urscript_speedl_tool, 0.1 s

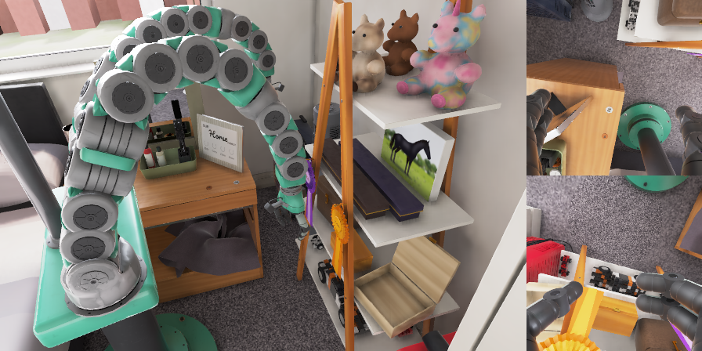R 42 723 738, 1 100 -1, -55 1 84, 52, tips 0 -41 141, 12 28 131, -12 28 131. L -27 605 1236, 0 100 0, 35 0 -94, 126, tips 0 75 145, 12 -74 147, -12 -74 147. Camera 1519, -4 58 82, 100 6 0

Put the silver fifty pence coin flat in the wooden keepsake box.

speedl(in_tool([-0.046, 0.223, 0.045, 0.01, 0.00, -0.18]), a=5) # right
rq_move(177) # right
set_thumb([0.000, 0.041, -0.020]) # right
set_index([0.000, 0.000, 0.000]) # right
set_middle([0.000, 0.000, 0.000]) # right
speedl(in_tool([0.000, 0.000, 0.000, 0.00, 0.00, 0.00]), a=5) # left
rq_move(0) # left
set_thumb([0.000, 0.000, 0.000]) # left
set_index([0.000, 0.000, 0.000]) # left
set_middle([0.000, 0.000, 0.000]) # left
